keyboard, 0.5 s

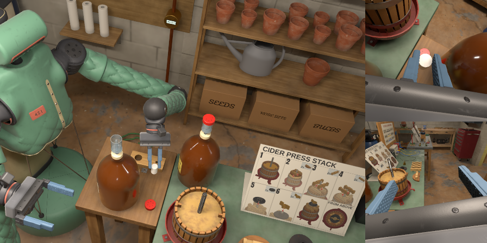R -234 893 431, 97 8 -23, -20 -24 -95, 110. L 13 1106 726, 6 70 -71, -100 0 -8, 23. Camera 1294, 8 76 65, 99 -11 0

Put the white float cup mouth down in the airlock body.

L> a22 r111 w1 q1 x23
